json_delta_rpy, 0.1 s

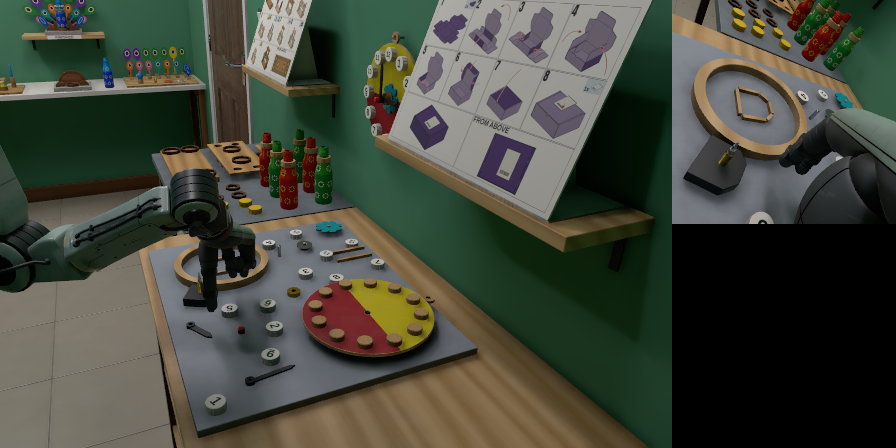R 353 -315 78, 0 0 -100, 95 30 0, 104, tips 20 -5 149, 30 117 152, 8 121 149, -13 48 79. Base. Camera -303 -932 610, 79 45 -42, 51 -86 2

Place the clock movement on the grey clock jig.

{"arm": {"position": {"x": 0.5, "y": 5.3, "z": 4.8}, "rotation": {"roll": -0.2, "pitch": 0.1, "yaw": -6.1}, "grip": 0.77, "thumb": {"thumb_x": 0.1, "thumb_y": 3.6, "thumb_z": -0.6}, "index": {"index_x": 1.0, "index_y": -0.9, "index_z": -0.4}, "middle": {"middle_x": 0.0, "middle_y": -3.7, "middle_z": -1.0}}}
